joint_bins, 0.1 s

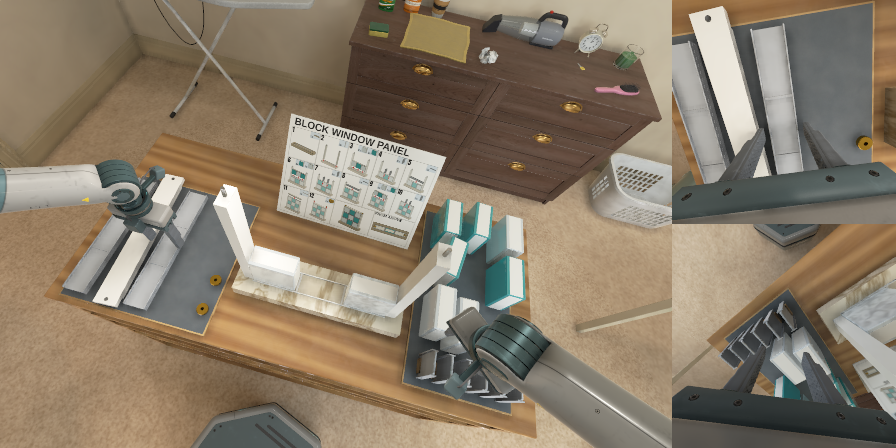R joints 109 34 -119 114 -98 70 -75, 604 -188 198, 23 -10 -97, 43 90 1, 66. L joints 96 83 -121 107 -97 65 -135, 442 563 57, 0 0 -100, 34 -94 0, 69. Torso joints 795. Base. Camera 339 32 878, 45 20 -87, 56 -82 10

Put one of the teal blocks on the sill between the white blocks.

125 122 130 113 132 124 108 131 128 128 128 128 128 128 128 137 128 128 128 128
